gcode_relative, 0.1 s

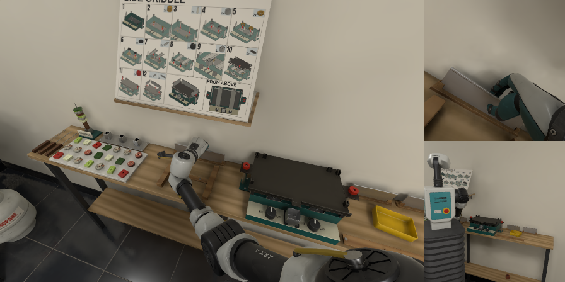R 662 -288 53, 36 -37 -86, 60 -61 51, 17, tips 15 31 124, 23 62 126, 6 63 125, -10 41 66, -22 39 59. Base. Head -28 40. Camera 74 -42 662, 67 -36 -65, -47 -88 1

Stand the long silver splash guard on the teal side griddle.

G91 G1 X0.0 Y0.0 Z0.0 A0.0 B0.0 C0.0 S18.3
